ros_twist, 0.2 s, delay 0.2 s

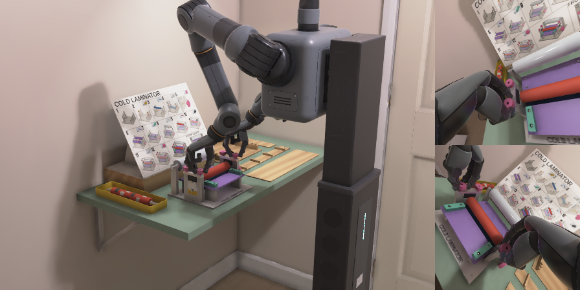R 386 -122 124, 0 0 -100, 93 38 0, 17, tips 17 29 123, 25 64 124, 6 62 124, -14 43 57. L 389 87 123, 0 0 -100, -93 -38 0, 18, tips 16 -29 123, 25 -64 124, 6 -63 125, -14 -43 57. Base. Camera -739 1518 799, 56 -77 -31, -80 -59 0

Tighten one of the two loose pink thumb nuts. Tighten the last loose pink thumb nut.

right_twist: {linear: {x: 0.001, y: 0.000, z: 0.010}, angular: {x: 0.00, y: 0.00, z: 1.57}}
right_gripper: {position: 0.024}
right_thumb: {thumb_x: 0.001, thumb_y: -0.017, thumb_z: 0.002}
right_index: {index_x: 0.000, index_y: 0.015, index_z: 0.001}
right_middle: {middle_x: 0.000, middle_y: 0.007, middle_z: 0.001}
right_ring: {ring_x: 0.000, ring_y: 0.000, ring_z: 0.000}
left_twist: {linear: {x: 0.005, y: -0.002, z: 0.009}, angular: {x: 0.00, y: 0.00, z: 1.58}}
left_gripper: {position: 0.024}
left_thumb: {thumb_x: 0.000, thumb_y: 0.010, thumb_z: 0.001}
left_index: {index_x: 0.001, index_y: -0.009, index_z: 0.001}
left_middle: {middle_x: 0.000, middle_y: -0.008, middle_z: 0.001}
left_ring: {ring_x: 0.000, ring_y: 0.000, ring_z: 0.000}
cmd_vel: {linear: {x: 0.000, y: 0.000}, angular: {z: 0.00}}
